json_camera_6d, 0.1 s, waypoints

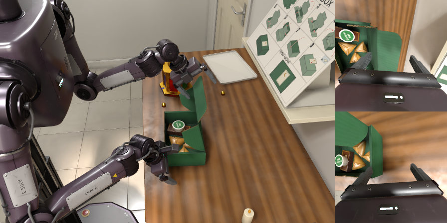R 14 206 1052, 46 46 76, 9 83 -56, 110. L 126 -90 1087, 61 58 54, 79 -46 -40, 110. Base. Camera 1796, -4 -74 -67
{"right": {"position": [0.014, 0.206, 1.052], "rotation": [0.883, -0.326, -0.337, 0.092, 0.825, -0.557], "gripper": 0.110}, "left": {"position": [0.126, -0.090, 1.087], "rotation": [-0.015, -0.671, 0.741, 0.790, -0.462, -0.402], "gripper": 0.110}, "base": [0.000, 0.000, 0.000]}

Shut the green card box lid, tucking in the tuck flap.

{"right": {"position": [0.014, 0.212, 1.054], "rotation": [0.887, -0.330, -0.324, 0.090, 0.810, -0.580], "gripper": 0.110}, "left": {"position": [0.126, -0.091, 1.088], "rotation": [-0.014, -0.672, 0.741, 0.782, -0.469, -0.410], "gripper": 0.110}, "base": [0.000, 0.000, 0.000]}
